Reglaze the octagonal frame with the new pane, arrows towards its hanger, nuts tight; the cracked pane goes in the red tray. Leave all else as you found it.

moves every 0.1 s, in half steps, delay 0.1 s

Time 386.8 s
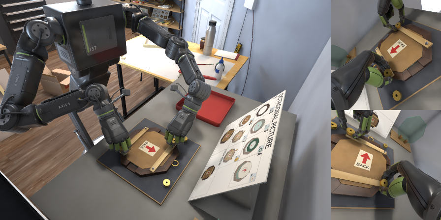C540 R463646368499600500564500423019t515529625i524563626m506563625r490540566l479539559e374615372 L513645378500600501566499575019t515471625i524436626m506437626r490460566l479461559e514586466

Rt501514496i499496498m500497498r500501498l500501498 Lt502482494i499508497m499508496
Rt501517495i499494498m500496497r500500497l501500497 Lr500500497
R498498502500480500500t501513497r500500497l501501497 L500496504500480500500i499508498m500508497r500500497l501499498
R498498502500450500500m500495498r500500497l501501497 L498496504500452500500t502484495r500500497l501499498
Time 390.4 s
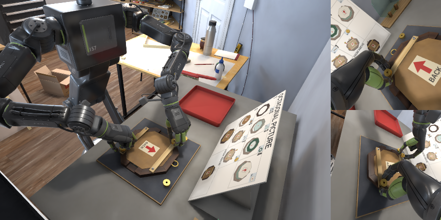C540 R463646368498600500593502537028t515525624i523569625m506568625r490540561l479539556e367591360 L513645378501600501455500589027t516474624i524433625m506432625r490459561l478460555e521583474

R501496506498578498500r500500503l500500502e485556525 L502496502500574502500r500501503l500500502
R502496504498576498500e501574532 L502496500498570500500l500500502
R500498502500576500500e514576536 L502496500498568500500r500500502
R500500502500576500500 L502498502498570500500r500500502
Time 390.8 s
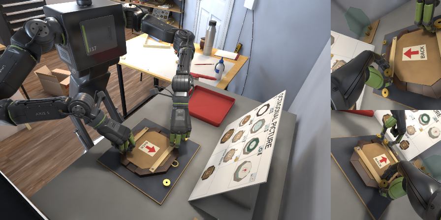C540 R463645368500600500598500481028t515525624i523569625m506568625r490540565l479539559e364601365 L514645378501600501508499600028t515475624i524432625m506432625r490461564l478461559e523582476

R500502502500578502500 L502500502500574500500r500499501
R500502502498578502500 L500502502500574500500r500499501
R500500504498560502500 L496502502498556502500
R500500504500528502500 L496500504498528500500
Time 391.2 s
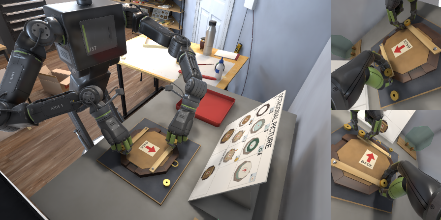C540 R463646368500600501572500431028t515525624i523569625m506568625r490540565l479539559e371612371 L514645378501600501557499582028t515475624i524432625m506432625r490460565l478461559e516586468

hold
hold
R500498504500500500500 L502496504500500500500
hold
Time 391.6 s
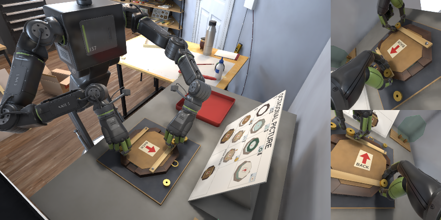C540 R463646368499600501563501423028t515525624i523569625m506568625r490540565l479539559e374615372 L513645378500600500567499574028t515475624i524432625m506432625r490460566l478461559e514587466

Rt500505500i500495500m500496500 Lt500495500i500504500m500505500
hold
Ri500495500m500496500 Lt500495500i500504500m500505500
Rt500499500i500494500m500496500 Lt500495500i500504500m500505500
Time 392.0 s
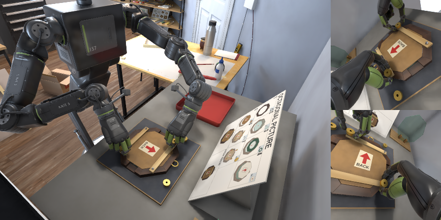C540 R463646368500600501563501422022t515528624i523565626m506565625r490540565l479539559e374615372 L514645378500600500567500574021t515471624i524435625m506435625r490460566l478461559e514587465

Rm500496500 Lt500499500i500501500m500501500
Ri500499500m500495500 Lt501492498i499503499m500504498r500500499l500500499
Rt501505499i500497499m500499499 Lt502486495i499506498m500506496r500500497l501500497
Rt501512497i499494498m500497498r500500498l500501498 Lt502483494i499507497m500508496
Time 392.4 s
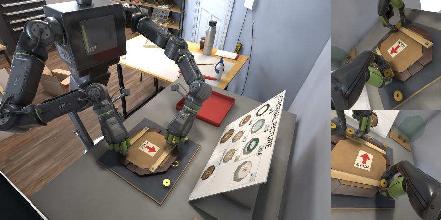C540 R463646368500600501563501422020t515527624i524562626m506562625r490540565l479539559e374615372 L513645378500600500567499574019t515470625i524436625m506437626r490460566l478461559e514586465

Rt501514497i499493498m500496498r500500497l501500497 Lr500500497
Rt501512497m500495498l501500497 Lt501484495i499509498m500508497r500500497l501500498
R500498504498494500500i499492497r500500497l501500498 L498498504500494500500l500500498
R500498504498468500500r500500497l500500498 L498498504500468500500r500500497l500500498
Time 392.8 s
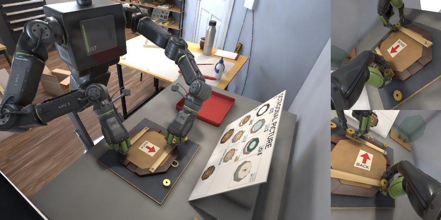C540 R463646368499600501563501422017t514530624i524562626m506562625r491540563l479539557e374615372 L514645378500600501567499574016t515468624i524436625m506437625r490460562l479461556e514587465

R500498504500442500500l500500498 L498498504500444500500r500500497l500500498
R500498504502432500500r499500497l500500498 L500498504500436500500e534484542
R500498502500430500500t502513497i498492498m500494498l500501498 L500498504500434500500t503484495r500499498l500499498
R500498504500428500500t502515496i498490497m500493497r500501497l500501498e475448475 L498498504500434500500
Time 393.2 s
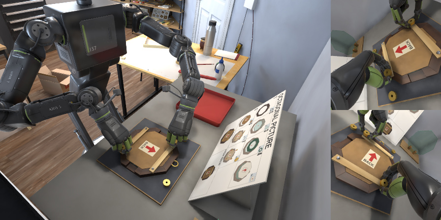C540 R463646368499600500582501443017t514530624i524562625m506562625r491540560l479539555e367609369 L514645378501600501544499590016t514468624i525438625m507438625r491460559l479461554e520585473

R500498504500428500500t502516495r500501498l500501498e485430468 L498498504500434502500e511482507
R500498504502430498500e495428467 L498498504500432502500r499499499l500499499
R498498502502430498500r500501499l500501499e509440473 L498498504500430500500
R498498502500426500500l500501499 L498498504500428500500
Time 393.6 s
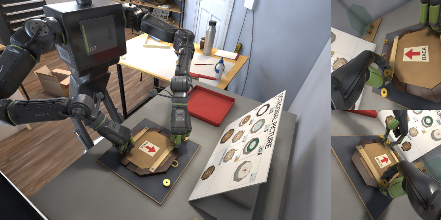C540 R463646368499600500600501499017t515530624i524561626m507561624r490541557l478541552e364596363 L514645378500600501491499600016t514468624i525437625m507438625r490459557l479459552e523580476

R498498502500420500500 L498498504500424500500t504484495i498508497r500499499l500499499
R500498504500414500500r499502499 L500498504500420500500
R500498502500406500500 L500498502500410500500
R500498502500392500500e591506496 L500498502500396500500
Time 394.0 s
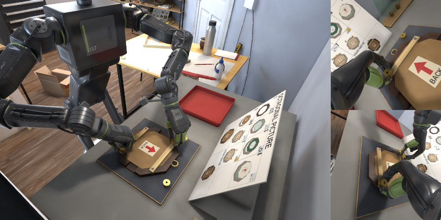C540 R463646368499600500588501547016t515530624i524562626m507561624r490542556l478542551e370593360 L513645378500600500446500584016t515468624i524437625m507438625r490458556l478458551e520581471

R500500502500382500500 L500498502500388500500
R498500502500380500500 L500498502502386500500e409510414
R498498502500396500500 L500498504502402500500
R498498502498422502500 L500498504502426500500
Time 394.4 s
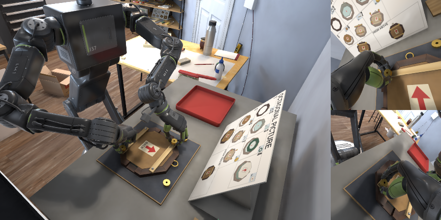C540 R463646368500600500518500598016t515530624i524562626m507561624r490543556l478542551e391593360 L513645378500600499401500515016t515469624i524438625m506438625r490458556l478458551e506584457

R498498502498454502500 L499498506502456500500
Rt502514496m499494498 L499498506
Rt502515496m499493498
L499498506500498500500t503485496i498506499m499505499r500499499
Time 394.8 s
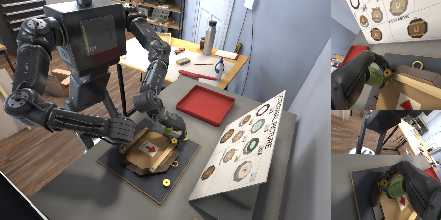C540 R463646368499600501479499598016t515530624i524562626m506561625r490543556l478542551e401592361 L513645378500600500402500479016t515469624i524438625m506438625r490458556l478458551e495585449

Lt502487497i498505499
Lt502486496i498506498
Rt501507498i499495499m500497499 L500498504t500493498i500504499m500502499
Rt500499500i500501500m500501500 L500498504500502500500t499500500i501500500m501500500r500501500
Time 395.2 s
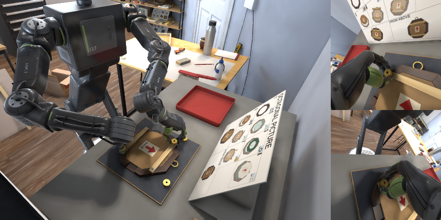C540 R463646368499600500479499598016t515530624i524562626m506561625r490543556l478542551e401592361 L513645378501600500402501478016t516469624i523437625m506439625r490457555l478458551e495585449

R498498502498510500500t500498500i500502500m500502500 L500498504500508500500t500502500i501498500m501497500
R500498502498518500500t500496500i500504500m500504500 L500498502500516500500t500504500i500496500m501495500
R500496502500544500500t500496500i500504500m500504500 L500496502500542500500i500496500
R500494502500580500500t500498500e431502489 L500494502500576500500i500498500e573490552
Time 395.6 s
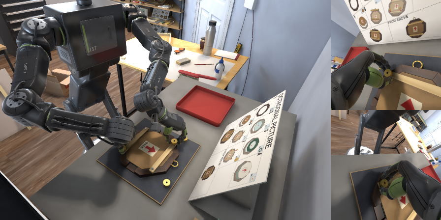C540 R463646368499600500485500599022t514528624i524564626m506564625r490543556l478542551e399593361 L513645378501600500401501484022t516472625i524435625m506436625r490458556l478458551e496585450

R500494504500606498500i500503500m500503500r500498504l500499503 L502494504500598500500t499502500m500498500r500501504l500502503
R499494506498614498500l500499504 L499494506500606502500i499500500l500501503
R498496504500612498500r500499503l500499503 L498496504500606502500i499499500r500501507l500501503e567488572
R500494502500606498500t501500500r500500502l501498503 L500496504500600500500l501501505
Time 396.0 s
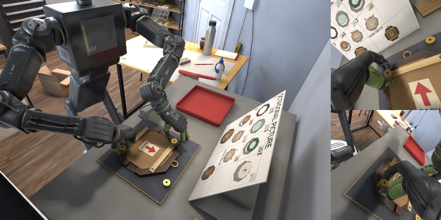C540 R463646368498600499551502586028t514525624i524568626m506568625r490541559l478541553e381593359 L513644377501600501411500547027t515474625i524433625m507432625r490459559l478459553e513583463

R500496502500600498500r500500502l501499504 L500498502500594500500r500501503
R502496504500588498500 L500496502498584502500r500500502e527484533
R501498506500580498500r500500502e467508510 L502496502498578502500r500500502l500500502
R501496506500576498500r500500502l500500502e480534518 L502496502498572502500
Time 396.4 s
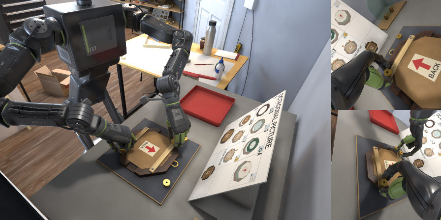C540 R462646368498600500595502530028t515525624i524569626m506568625r490541561l478539558e366591360 L513645378501600501462499592028t515475625i524432625m507432625r490460563l479460558e522580474

R500498504500574498500r500500502e491556525 L502498502498568502500r500500502
R502498504498572500500r500500502e507574533 L502496500500566502500l500501501
R500498502498572500500r500500502e520578536 L502496500500568500500
R500500502500576500500l501500500 L500498502498570500500
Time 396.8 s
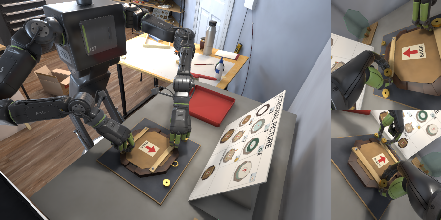C540 R463645368499600500597501476028t515525624i524569626m506568625r490541564l478539559e364602366 L514645378501600501512499599028t515475625i524432625m507432625r490460566l478461559e523580475

R500502502500578500500r500499501 L500502504498572500500
R502500502498576502500r500499501 L498502502500574500500
R500500504498550502500 L496500502500550500500
R500498504500520502500
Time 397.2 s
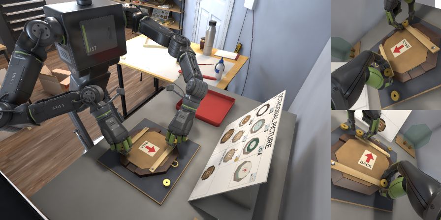C540 R463646368500600501574500433028t515525624i524569626m506568625r490541565l479539560e372614371 L514645378500600501555499584028t515475625i524432625m507432625r490460566l478461560e516586467

R500498504500504502500
hold
hold
Rt500504500i500493499m501495500 Lt500495500i500505500m500505500
